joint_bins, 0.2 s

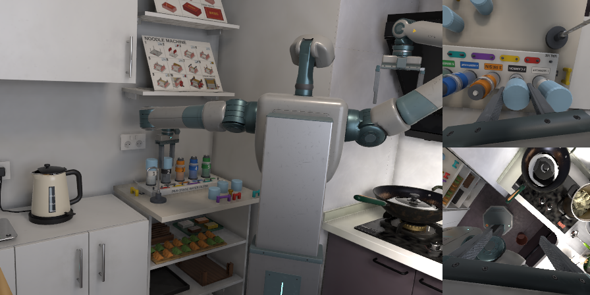R joints 32 130 25 133 -22 101 -126, 176 -328 569, 0 0 -100, -13 -99 0, 128. L joints 62 73 -65 72 -97 85 -119, 547 689 127, 0 0 -100, -90 44 0, 59. Torso joints 823. Base. Camera -1409 -33 651, 96 21 -19, 23 -97 6

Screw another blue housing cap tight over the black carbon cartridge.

128 128 128 128 128 128 128 255 130 128 125 127 129 128 71 111 128 128 128 128
